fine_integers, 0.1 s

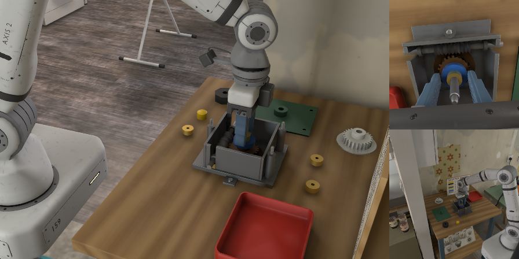R 508 163 926, -1 0 -100, 6 100 0, 43. Base. Camera 641 -534 1412, -27 78 -56, 95 33 0
50826,16278,92557,-936,-31324,19,4340,0,0,0

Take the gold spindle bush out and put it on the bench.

50839,16282,92588,-937,-31374,-11,789,9,0,0
